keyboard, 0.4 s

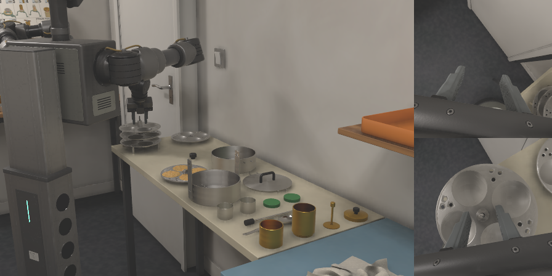R -312 526 2118, -10 89 45, 98 0 21, 42. L -622 377 2328, 15 91 39, 94 0 -35, 60. Base. Camera 1455, 0 28 96, 100 1 0

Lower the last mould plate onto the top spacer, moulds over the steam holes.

R> d14 r41 s14 e5 x6
